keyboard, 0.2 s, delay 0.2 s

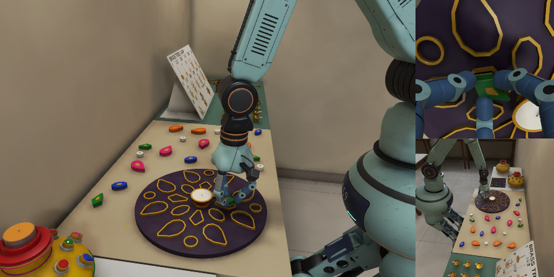R 65 410 547, 0 100 0, -99 0 14, 20, tips 0 -18 146, 16 9 146, -16 9 146. Base. Camera 1209, 1 43 91, 100 -3 0

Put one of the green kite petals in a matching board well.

> f2 x15
